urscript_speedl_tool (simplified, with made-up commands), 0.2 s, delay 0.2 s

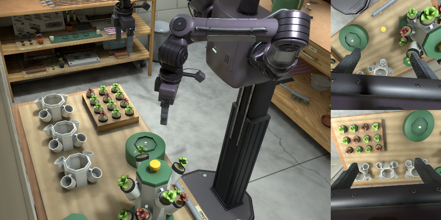R -111 668 1263, 0 100 0, 44 0 -90, 110. L 62 703 890, 0 100 0, -19 0 -98, 97. Base. Camera 1138, 5 62 78, 100 -8 0

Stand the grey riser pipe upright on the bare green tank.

right: speedl(in_tool([0.000, 0.000, 0.000, 0.00, 0.00, 0.00]), a=5)
right: rq_move(0)
left: speedl(in_tool([0.027, -0.128, 0.005, 0.03, 0.00, 1.37]), a=5)
left: rq_move(40)
set_base([0.000, 0.000, 0.00])
